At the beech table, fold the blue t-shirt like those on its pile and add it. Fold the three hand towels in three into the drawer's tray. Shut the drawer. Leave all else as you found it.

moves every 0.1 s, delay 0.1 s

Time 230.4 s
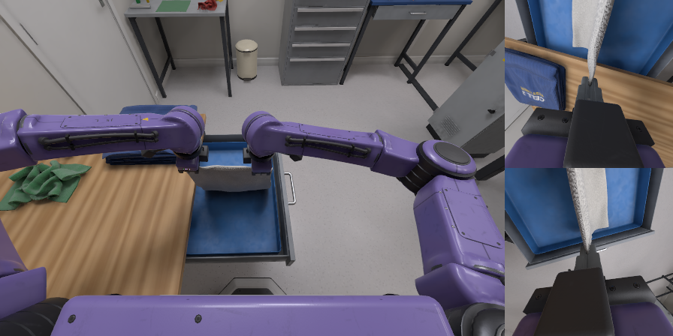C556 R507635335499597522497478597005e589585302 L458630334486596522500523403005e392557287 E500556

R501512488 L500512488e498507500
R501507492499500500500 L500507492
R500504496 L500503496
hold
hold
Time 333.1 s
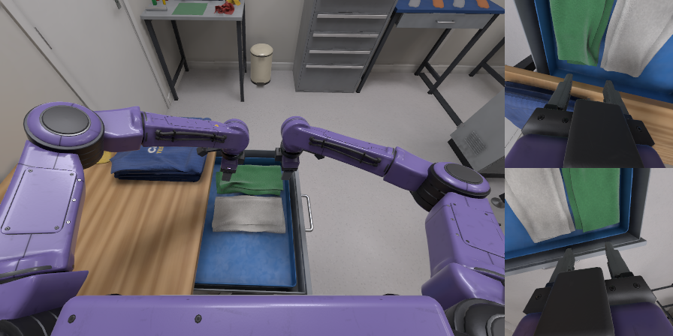C556 R531658350500599511503489599060e598593295 L478658350479597512495511401060e425565306 E500556

R500458488e509480499 L500458492
R500463489e506482500 L500463493
R500468491e505483500 L500468493
R499474492e503488500 L500474495
R500483495e502491500 L499483496
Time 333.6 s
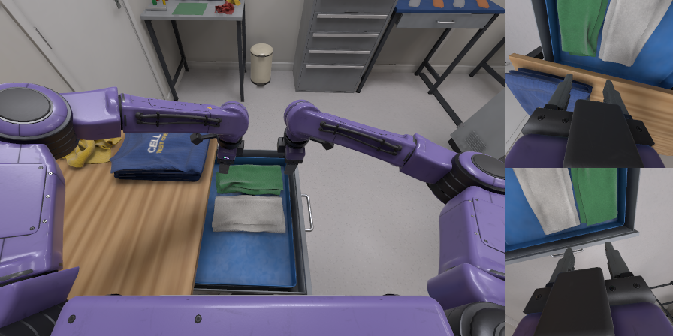C556 R531640345500599511503489599060e602585295 L478640346479597512495511401060e422555303 E500556

hold
hold
L500499500
hold
hold
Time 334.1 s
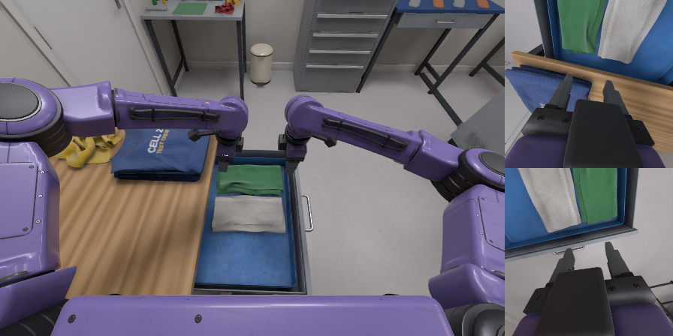C556 R531637344500599510503490599060e603582295 L478637346479597512495511401060e421553302 E500556

L500507502
L500516505499500500496
L500527508
L501534510499499500494e508523508
L501541512e510528509
L501546513499500499497e511532509
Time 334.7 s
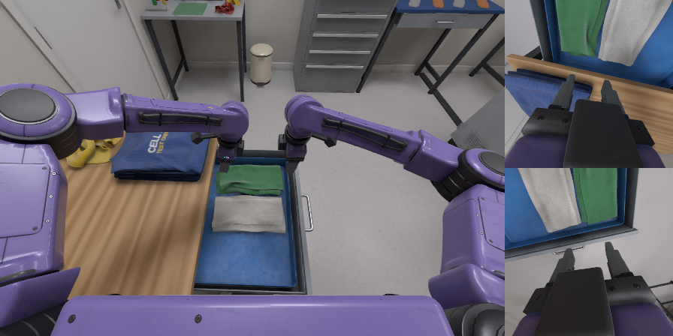C556 R531637344500599510503490599060e602582295 L478644348479597510495510401052e423557304 E500556

L500549514499500499500e512534508
L500550514499500500496e515535507
L501549513499500500500e517535506
Re500500500 L500547512499500500496e516534504
L501543509e514531502
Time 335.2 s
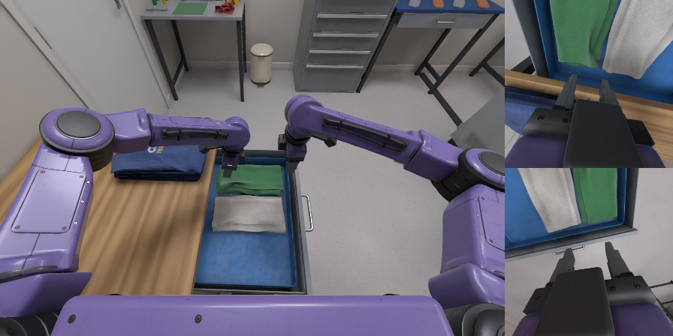C556 R531637344500599510503490599060e603582295 L478661353479597508495508400045e429570307 E500556

L500541507499500500497e515530501
L500537505e514527500
L500535504499500500500e512525498
L500532503e511524498
L500530501
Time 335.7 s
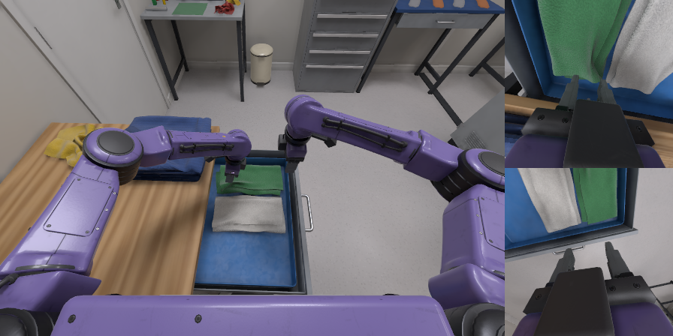C556 R531637344500599510503490599060e603582295 L478679356479598506496505400038e435582307 E500556

L500527501
L500524500
L500520500
L500516500
L500512500
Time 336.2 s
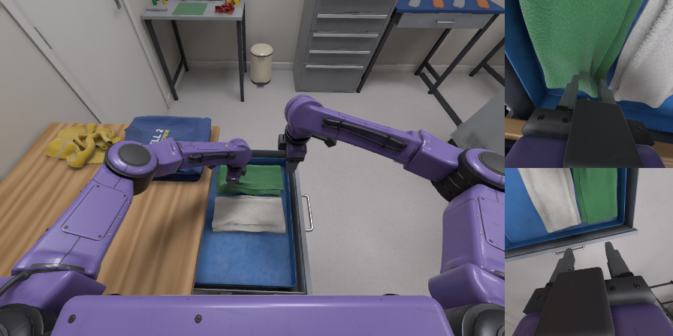C556 R531637344500599510503490599060e602582295 L478690357479598506496505400038e439590306 E500556

L500508500
L500505500
hold
hold
hold
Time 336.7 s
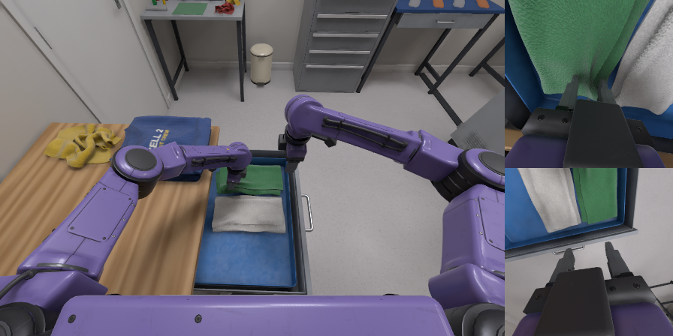C556 R531637344500599510503490599060e602582295 L478694357479598506496505400038e440592306 E500556

L500500500500500500491
hold
hold
hold
L500500500500500500492
hold
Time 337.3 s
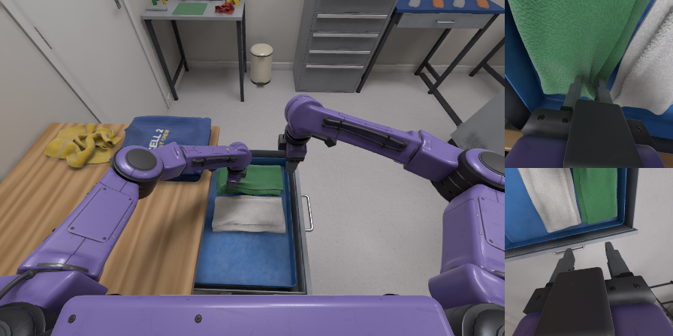C556 R531637344500599510503490599060e602582295 L478694357479598506496505400029e440592306 E500556

L500500501
hold
hold
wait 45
L500499500500500500490
hold
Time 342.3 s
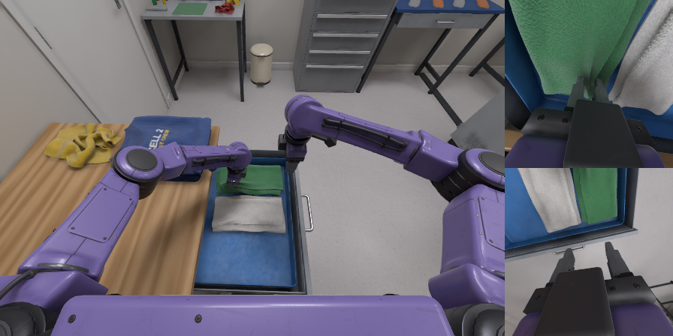C556 R531637344500599510503490599060e602582295 L478694357479598506496505400021e440593306 E500556

hold
hold
L500500500500500500495
hold
hold
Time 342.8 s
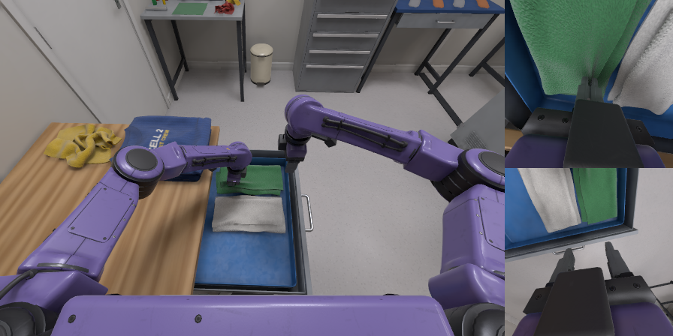C556 R531637344500599510503490599060e602582295 L478694357479598506496505400005e440592306 E500556

hold
hold
L500500500500500500490
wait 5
L500499499
L500498499
L500496500
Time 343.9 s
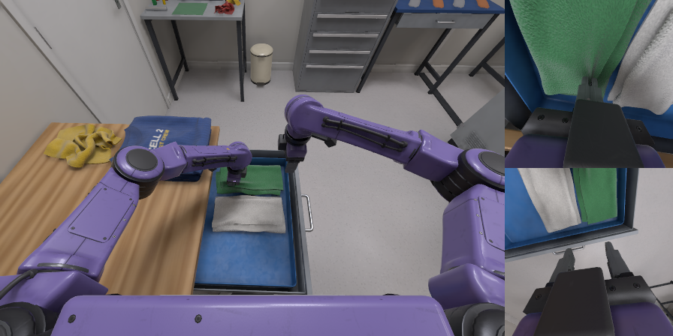C556 R531637344500599510503490599060e602582295 L478694357479598506496505400004e440593306 E500556

L499493500
L499491500
L499488500
L499486500
L499484500
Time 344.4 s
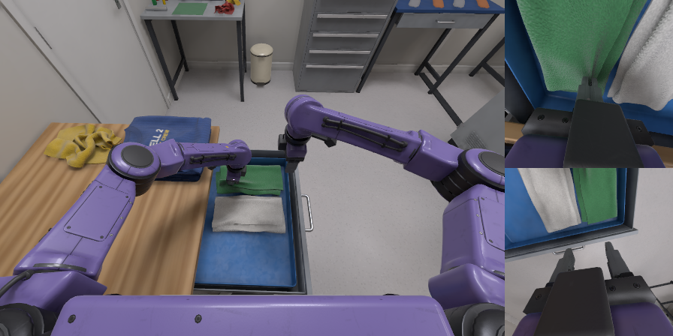C556 R531637344500599510503490599060e603582295 L478690357479598506496505400004e439590306 E500556

L499483500e492492502
L499483501
L499487501
hold
L500497500
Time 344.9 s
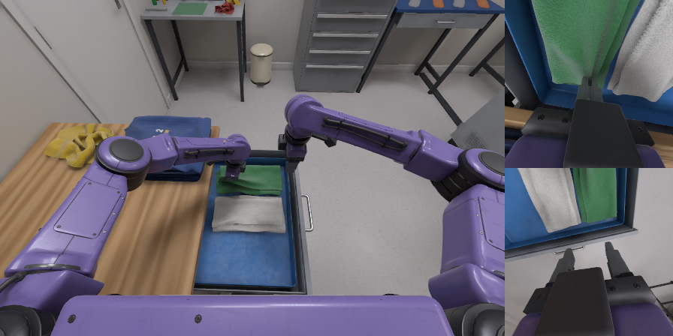C556 R531637344500599510503490599060e603582295 L478684357479598506496505400004e436586307 E500556

hold
hold
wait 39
L500500499500499500510
L500500498500499500505
L499499496500500500511
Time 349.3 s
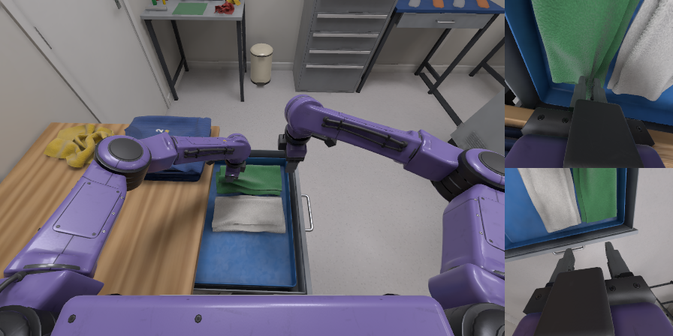C556 R531637344500599510503490599060e602582295 L478684357479598506496505400014e436586307 E500556

L499498494
L498498492500500500525
L498497491
L498497491500500500510
L499495492
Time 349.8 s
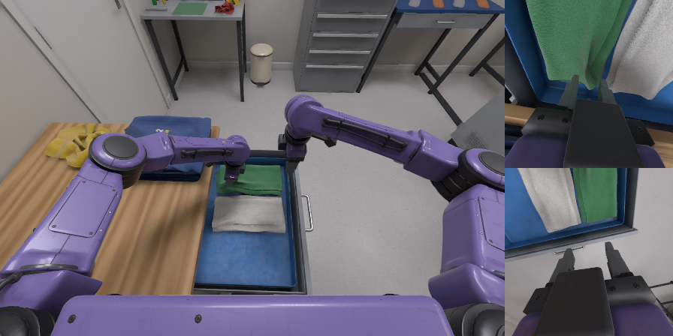C556 R531637344500599510503490599060e603582295 L477683355479598506496505400038e434584307 E500556

L500493493
L500487494
L500480495
L500469496
L501460496e488476500
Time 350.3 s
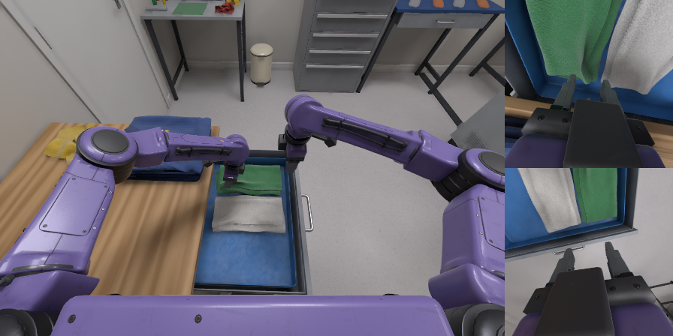C556 R531637344500599510503490599060e602582295 L477678352479598506496505400048e432580307 E500556

L501452496
L501449496
L500449496
L500450496e489471495
L500450496
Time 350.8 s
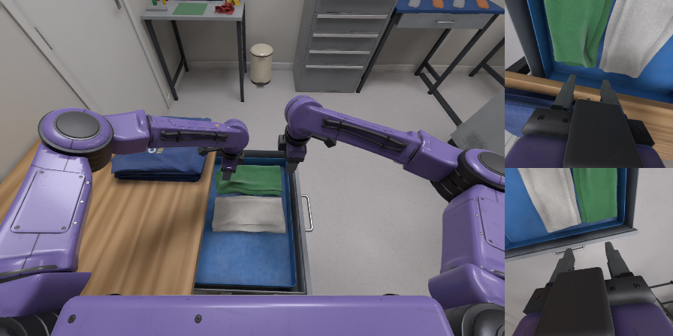C556 R531638344500599510503490599060e603583295 L477662351479598507496506400048e427569307 E500556

L499449496
L499448496
L498449495e492473492
L498456496
L499466496
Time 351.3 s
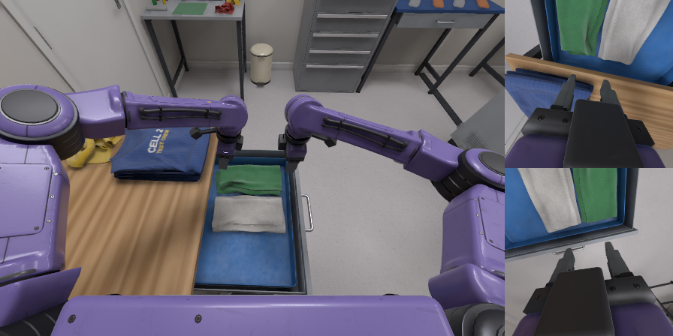C556 R531637344500599510503490599060e602582295 L477639349479598506496506400048e423556304 E500556

L499479498
hold
L500496500
hold
hold
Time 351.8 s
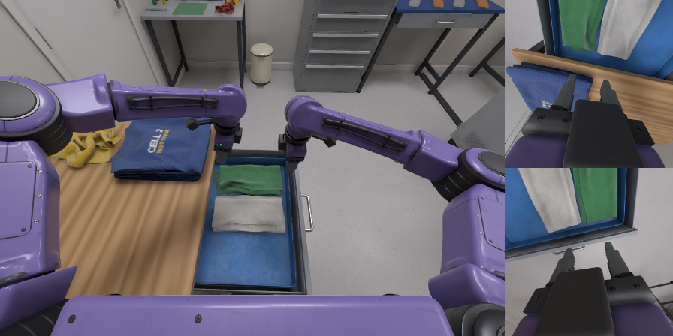C556 R531637344500599510503490599060e602582295 L477632348479598506496505400048e421552302 E500556

hold
L500509501500500500497
L501520502500500500492
L502532504499500500500
L503540505499500500491e508526509
L503548506
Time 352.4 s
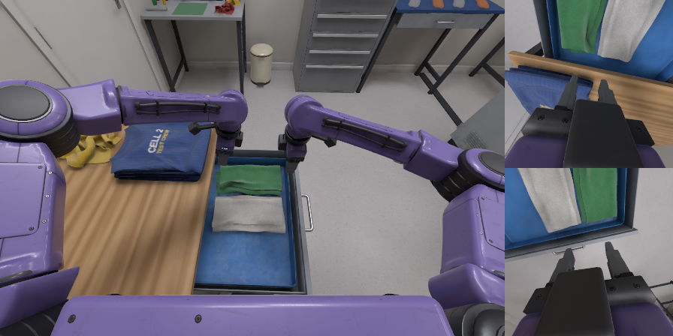C556 R531637344500599510503490599060e603582295 L477638349479598505496505400031e423554303 E500556

L503554506499499500490
L503558507499499499500
L503560507499499499490e517539508
L503559507499500499500e516540506
L503556507499500500489e517539503
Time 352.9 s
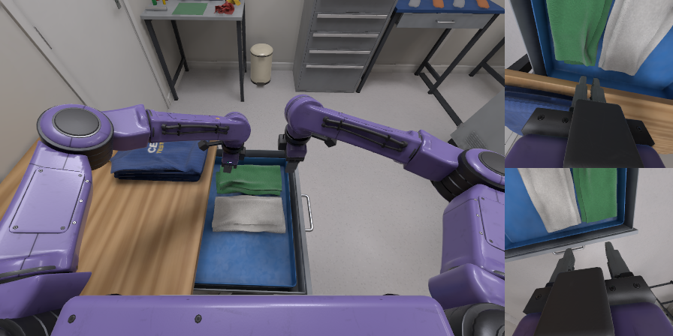C556 R531637344500599510503490599060e602582295 L479660352479598503497502400011e428567307 E500556

L502551506499500500500e518536502
L502546505499500500500e517534500
L501541504e515530499
L501536504e514526498
L500532503e511524497
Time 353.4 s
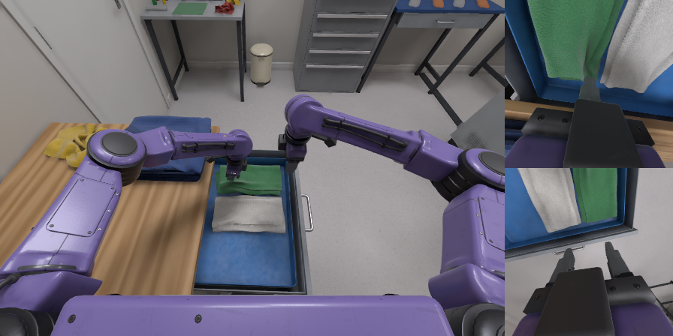C556 R531637344500599510503490599060e602582295 L479680354479598501497500400000e435582307 E500556

L500528502
L500524502
L500520502
L500516502500500500500
L500514503
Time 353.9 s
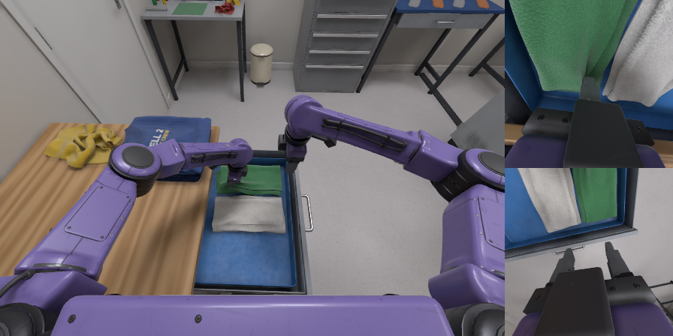C556 R531637344500599510503490599060e603583295 L479691355479598501497500400000e440591306 E500556

L500512503
L500510503
L499507502
L499505502
hold
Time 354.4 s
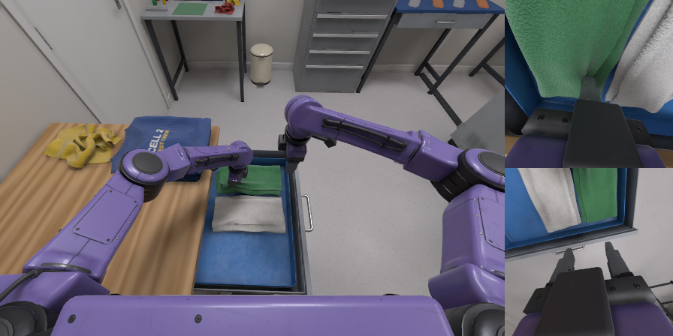C556 R531637344500599510503490599060e602583295 L479695356479598501497500400000e443595305 E500556

L499503501
hold
hold
hold
L499501499
L499501498
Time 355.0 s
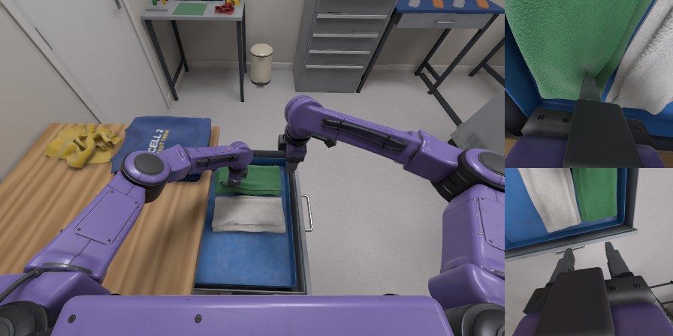C556 R531637344500599510503490599060e602583295 L479695357479598501497500400000e443595305 E500556

L499501496
L500501495
L500501494
L500501495
L499500494
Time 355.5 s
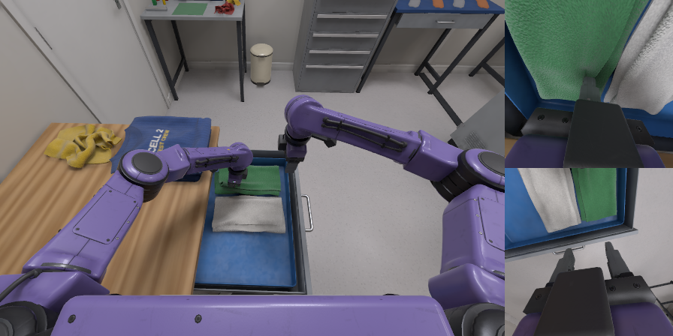C556 R531637344500599510503490599060e602583295 L479695355479598501497500400000e442595305 E500556

L499500494
L499500494
L500501494
L500501495
L500501495
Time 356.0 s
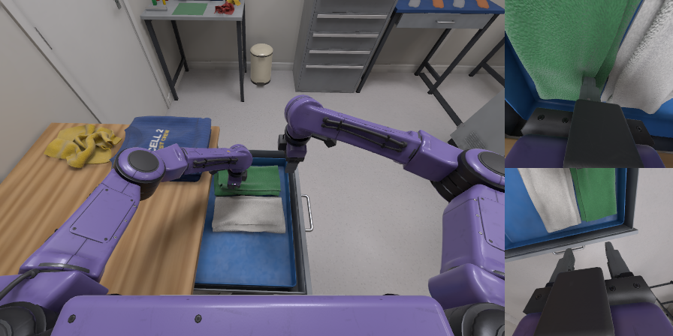C556 R531637344500599510503490599060e603583295 L479695353479598501497500400000e441593305 E500556

L500500495
L500500496
L500500497
hold
hold
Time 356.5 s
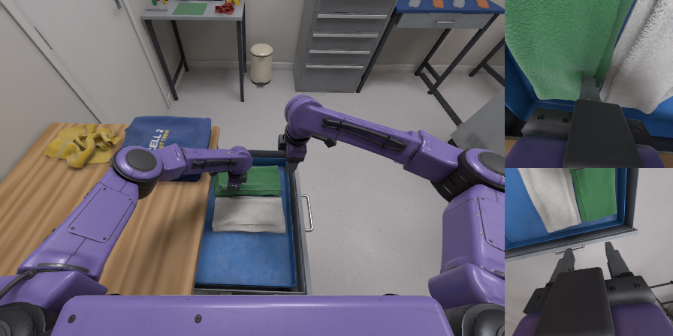C556 R531637344500599510503490599060e603583295 L479696351479598501497500400000e440593306 E500556

L500500499
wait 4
L501499500
L501498500
L502495499
L502492499
L502488499500500500510e495495502
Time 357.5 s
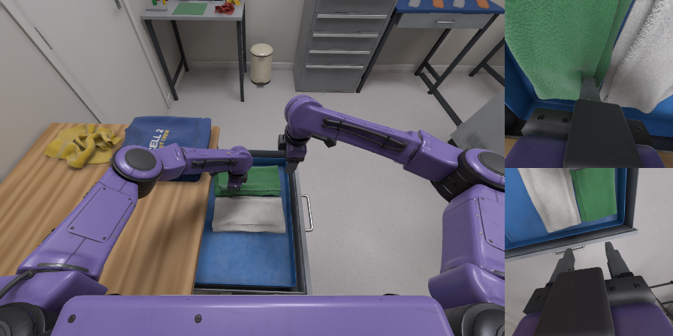C556 R531637344500599510503490599060e603583295 L479695351479598501497500400000e440592306 E500556

L502484499500500500507
L501480499500500500507
L500473499
L499467498500500500505
L498459498
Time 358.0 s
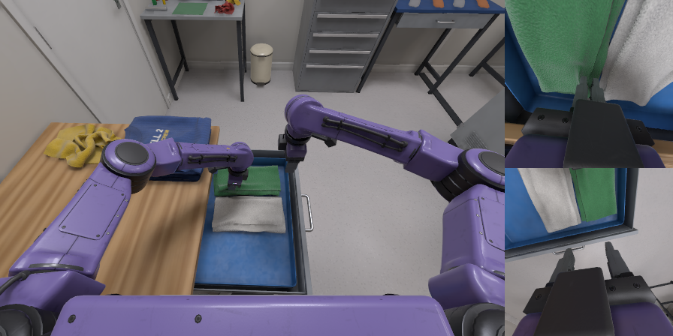C556 R531637344500599510503490599060e603582295 L480688350479598501497500400010e437587307 E500556

L499455498500500500506e486469502
L498452498e485469501
L498451498500500500507e484471499
L497451498
L498451498501500500507
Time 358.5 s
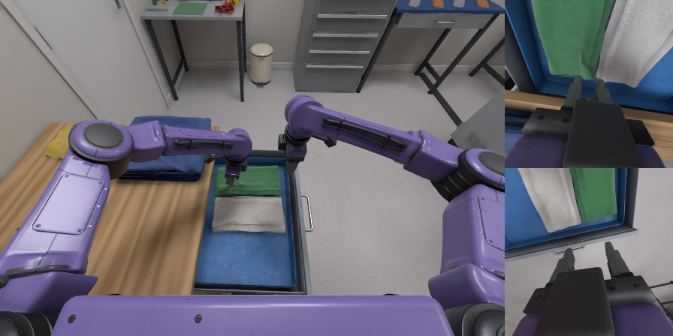C556 R531637344500599510503490599060e602582295 L479671350479598502497501400028e431575307 E500556

L498451498
L497451498501500500507e487470494
L496450498501500500500e487471493
L496450498502501500505e487472492
L496452498e490473492
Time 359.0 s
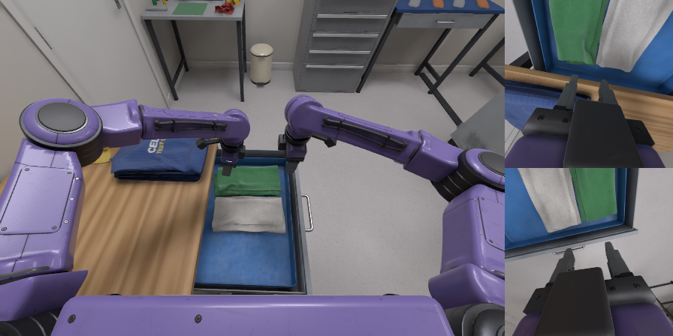C556 R531637344500599510503490599060e602582295 L478651349480598503497503400042e425563305 E500556

L497457498502501501503e491477492
L497465499
L498472499
L498482500
hold
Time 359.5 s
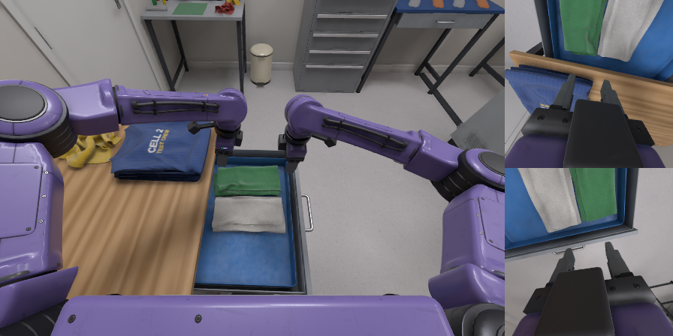C556 R531637344500599510503490599060e602582295 L477634348479598506496506400050e421553302 E500556

hold
hold
hold
B504500500
B517500500
